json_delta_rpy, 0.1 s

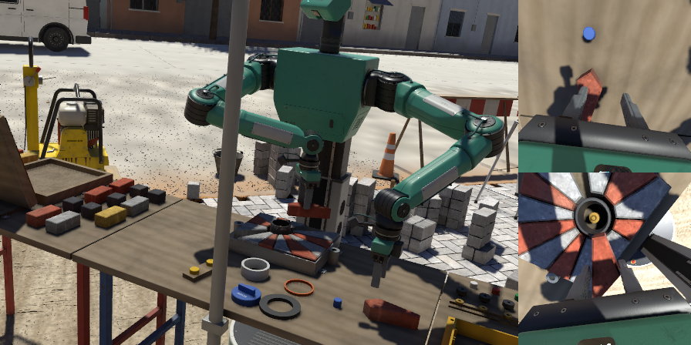R 319 71 143, 0 0 -100, -74 -67 0, 46. L 601 403 96, 0 0 -100, -100 2 0, 56. Base. Camera 1891 611 748, -87 -39 -30, -44 89 9

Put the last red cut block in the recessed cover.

{"right": {"position": {"x": -2.4, "y": 5.6, "z": -9.8}, "rotation": {"roll": 0.1, "pitch": 0.0, "yaw": 0.8}, "grip": 0.32}, "left": {"position": {"x": 8.5, "y": 16.4, "z": -5.0}}}
